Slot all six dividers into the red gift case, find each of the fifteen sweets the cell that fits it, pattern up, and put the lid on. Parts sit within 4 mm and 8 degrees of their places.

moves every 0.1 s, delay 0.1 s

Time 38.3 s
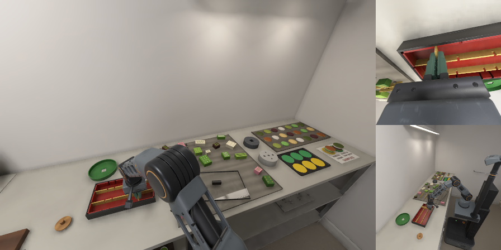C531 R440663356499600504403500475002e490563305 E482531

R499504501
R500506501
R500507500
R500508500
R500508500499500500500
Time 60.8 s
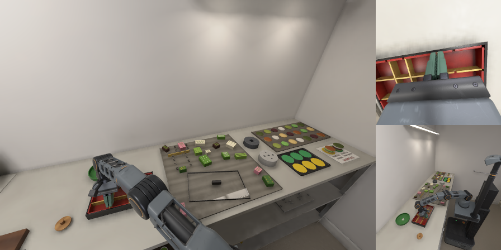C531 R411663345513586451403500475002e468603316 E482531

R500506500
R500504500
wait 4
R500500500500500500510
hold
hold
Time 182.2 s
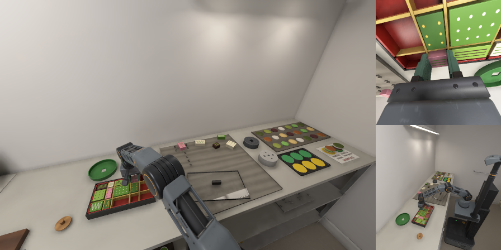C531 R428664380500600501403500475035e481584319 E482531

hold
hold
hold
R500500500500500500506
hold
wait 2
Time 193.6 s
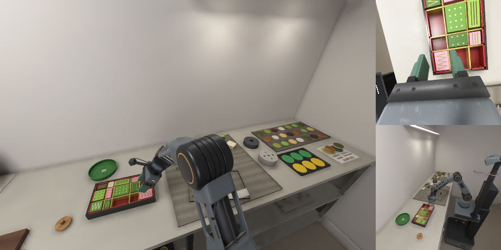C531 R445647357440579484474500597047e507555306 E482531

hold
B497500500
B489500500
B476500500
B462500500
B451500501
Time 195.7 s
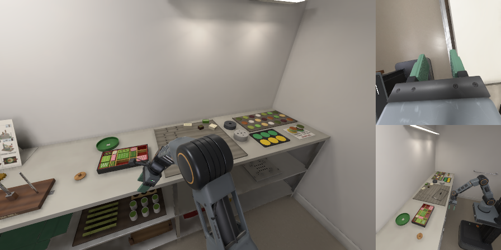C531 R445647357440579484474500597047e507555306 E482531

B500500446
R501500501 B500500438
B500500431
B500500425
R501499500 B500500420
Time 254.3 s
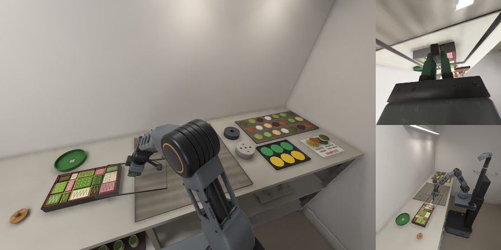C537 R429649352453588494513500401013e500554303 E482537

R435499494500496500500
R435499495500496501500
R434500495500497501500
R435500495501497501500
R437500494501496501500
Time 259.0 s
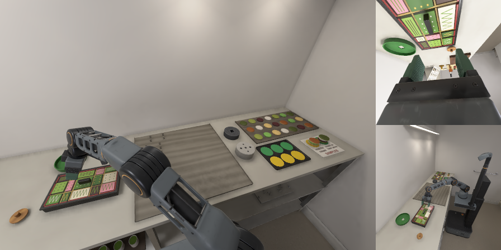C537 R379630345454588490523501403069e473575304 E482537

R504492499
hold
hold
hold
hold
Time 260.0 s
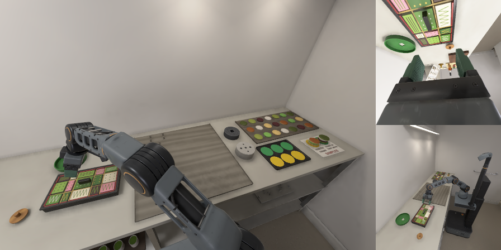C537 R381625344454588490523501403069e475572303 E482537

done
